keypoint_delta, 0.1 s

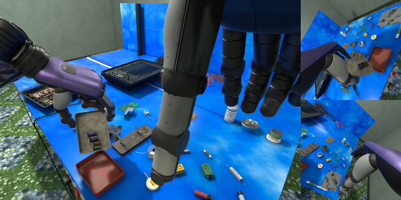R 85 151 189, 0 100 0, 71 0 70, 168, tips 26 -18 216, 37 182 218, 7 183 219, -22 184 213, -49 181 180. L -220 368 483, -5 97 22, -97 0 -26, 69, tips 26 -17 218, 26 -146 219, 11 -79 109, -18 -75 98, -39 -73 89. Camera 516, -1 51 86, 100 1 0

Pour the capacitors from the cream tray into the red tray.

R500500500500500500500499500 L510500465504487542475489533t502462496i503537496m500500500r500500500l501500501
